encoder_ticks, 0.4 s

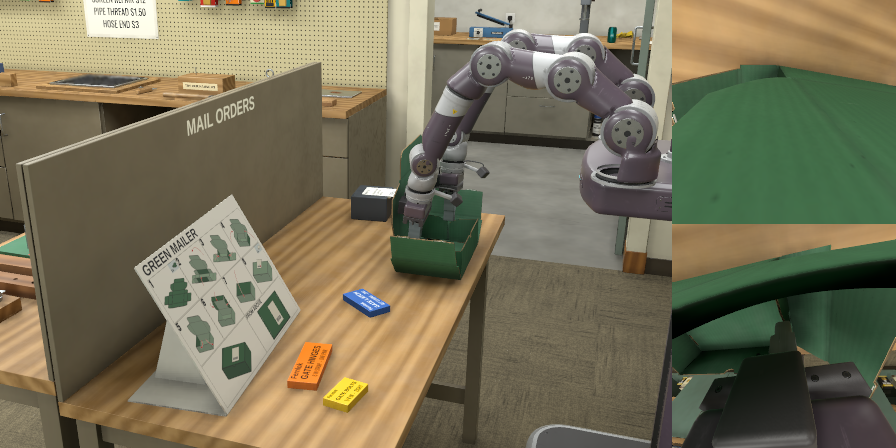R joints -5 49 25 80 16 25 -10, 489 -124 74, 0 12 -99, 1 -99 -12, 0. L joints -4 52 19 83 24 20 -17, 523 125 83, 12 -15 -98, 2 -99 15, 0. Torso joints 792. Base. Camera 93 1822 752, 33 -88 -34, -94 -35 -1
1989,2611,2333,2961,2229,2337,1934,0,2003,2641,2264,2991,2324,2278,1858,0,792,0,0,2048

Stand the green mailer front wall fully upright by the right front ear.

1989,2621,2334,2954,2232,2333,1931,0,2002,2629,2257,2998,2310,2289,1874,0,791,0,0,2048
